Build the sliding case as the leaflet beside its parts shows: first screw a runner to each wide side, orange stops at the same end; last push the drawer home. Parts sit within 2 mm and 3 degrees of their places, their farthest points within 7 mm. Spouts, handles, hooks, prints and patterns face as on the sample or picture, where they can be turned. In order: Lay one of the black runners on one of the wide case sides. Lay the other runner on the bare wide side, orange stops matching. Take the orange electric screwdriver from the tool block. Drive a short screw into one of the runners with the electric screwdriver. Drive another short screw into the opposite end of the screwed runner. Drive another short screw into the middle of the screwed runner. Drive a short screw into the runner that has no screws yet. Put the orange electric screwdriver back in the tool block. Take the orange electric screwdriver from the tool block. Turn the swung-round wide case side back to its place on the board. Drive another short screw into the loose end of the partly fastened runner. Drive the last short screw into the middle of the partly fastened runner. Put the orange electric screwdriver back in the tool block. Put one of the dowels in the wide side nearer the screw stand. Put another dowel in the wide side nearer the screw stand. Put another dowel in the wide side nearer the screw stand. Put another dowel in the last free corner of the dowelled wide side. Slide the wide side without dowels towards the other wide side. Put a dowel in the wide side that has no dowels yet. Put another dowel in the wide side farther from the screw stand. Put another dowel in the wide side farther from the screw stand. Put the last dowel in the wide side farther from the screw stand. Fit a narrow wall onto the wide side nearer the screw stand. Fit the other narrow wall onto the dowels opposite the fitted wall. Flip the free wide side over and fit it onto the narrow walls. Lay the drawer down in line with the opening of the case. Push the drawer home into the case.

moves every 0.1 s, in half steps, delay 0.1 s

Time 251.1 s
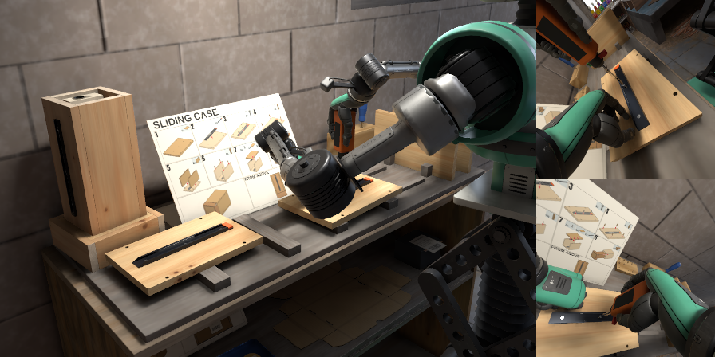C523 R543607568496600506468493595036t510519624i521569625m504571625r488573622l472566609e617570596 L521642555503600505428506431009t514470625i515436625m506456574r490460566l479461560e520592458

hold
hold
hold
hold
R500528504 Lt501502501
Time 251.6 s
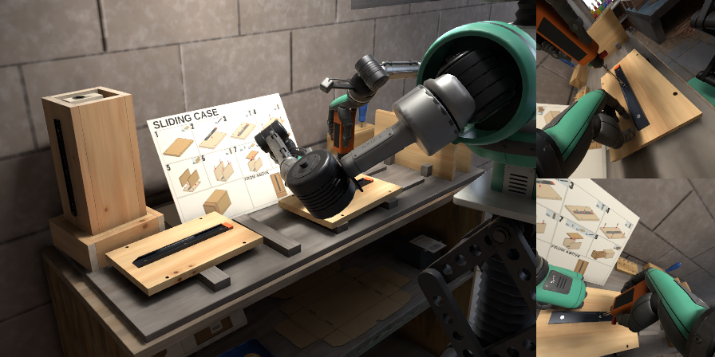C523 R543607568497600506468493595036t511519624i521569626m504571626r487573621l472566609e617570596 L521642555503600505428506431010t514471624i515436625m506456574r490460566l479461560e520592458

hold
hold
R500526504500500500500
R500528504
hold
